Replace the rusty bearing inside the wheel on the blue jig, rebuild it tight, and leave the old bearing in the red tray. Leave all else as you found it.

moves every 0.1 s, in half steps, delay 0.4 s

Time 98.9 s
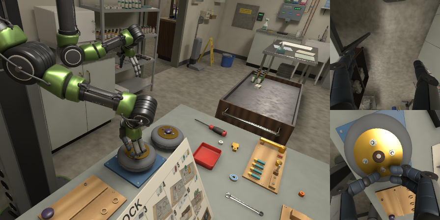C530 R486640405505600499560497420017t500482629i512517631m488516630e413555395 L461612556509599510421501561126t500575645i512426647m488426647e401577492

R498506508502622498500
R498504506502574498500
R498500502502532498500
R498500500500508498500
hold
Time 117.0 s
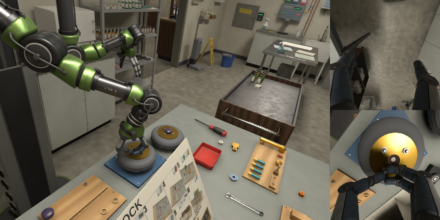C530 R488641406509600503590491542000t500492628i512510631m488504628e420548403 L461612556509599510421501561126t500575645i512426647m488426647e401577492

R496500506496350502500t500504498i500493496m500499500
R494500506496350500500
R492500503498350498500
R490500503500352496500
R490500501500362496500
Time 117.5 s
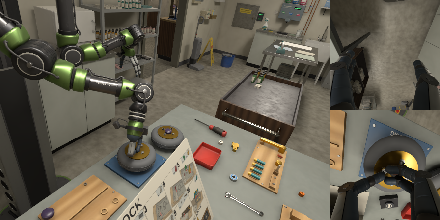C530 R488641407500600502503498600000t500492628i512510631m488504628e408558407 L461612556509599510421501561126t500575645i512426647m488426647e401577492

R490500501500372494500
R494500500500402494500
R496500500502442494500
hold
R498500500502494498500
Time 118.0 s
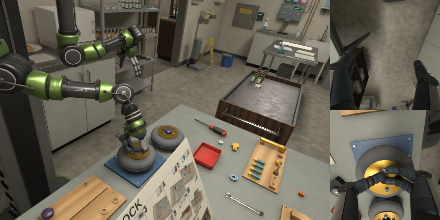C530 R487641408497600500413498549000t500492628i512510631m488504628e389570402 L461612556509599510421501561126t500575645i512426647m488426647e401577492

hold
hold
R498500498500504500500t500503499i500495497
R498498498500514500500t500501500i500498499
R498498500500546500500t500499500i500501500m500501500
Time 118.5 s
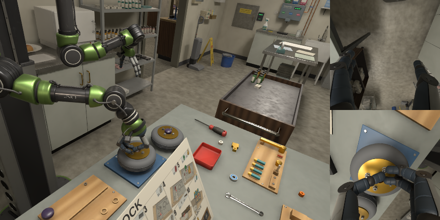C530 R486641408500600499400500508000t500492628i512510631m488504628e384572400 L461612556509599510421501561126t500575645i512426647m488426647e401577492

R500496500500582500500t500497500i500503500m500503500
R502496498500612500500t500496500i500504500m500504500
R506494496500630500500t500495500i500505500m500506500
R506494496500640498500t500491501i500505500m500510502
R506494494498644498500m500509502
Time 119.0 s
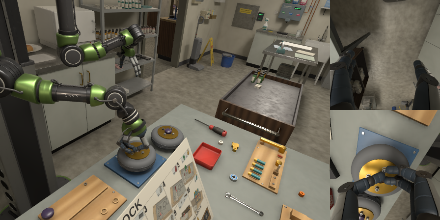C530 R486641408499600499403499522000t500491628i512510631m488504628e384572400 L461612556509599510421501561126t500575645i512426647m488426647e401577492

R504494494498644496500t500496501
R502494492500644496500
R498496492502644494500
R497496490504644494500i500500499m500501500
R495496490506644492500
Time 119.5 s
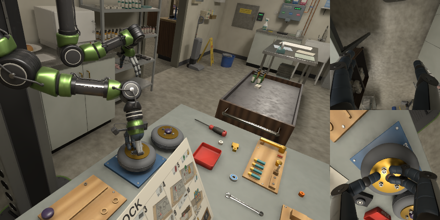C530 R488640408499600501464499593016t500482629i512516631m488514630e397565406 L461612556509599510421501561126t500575645i512426647m488426647e401577492

R493496490508644493500
R491498491510644495500
R490498493510642497500
R488498495512642501500
R490496495512642503500
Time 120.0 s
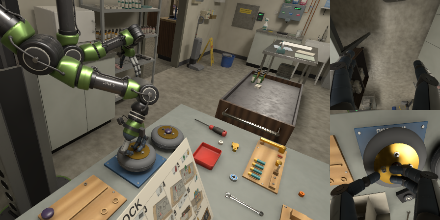C530 R488640406506600502564495577017t500482629i512517630m488516630e415552407 L461612556509599510421501561126t500575645i512426647m488426647e401577492

R488498497512644505500
R490500499510644507500
R488504501509644509500
R490504503507642508500
R492502503507614508500
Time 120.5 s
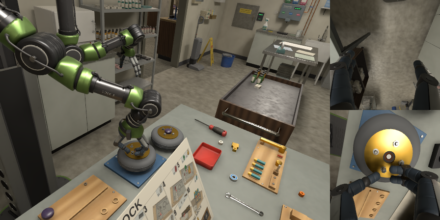C530 R487640405509600501598491482017t500482629i512517630m488516630e419549400 L461612556509599510421501561126t500575645i512426647m488426647e401577492

R494500504506568504500
R496500502
hold
hold
R496498498500500500500
